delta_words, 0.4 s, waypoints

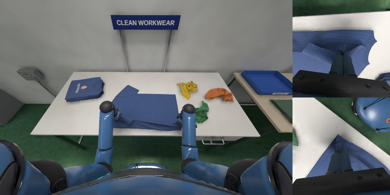R 272 788 337, 0 100 -3, -71 -2 -71, 4. L -220 708 349, 0 99 17, -97 -4 24, 5. Base. Head 0 52. Camera 1676, 0 79 62, 100 0 0

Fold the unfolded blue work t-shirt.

R down 6 away 14 tipnear 2 open 3 L down 20 away 50 tipnear 3 open 1 B500500500
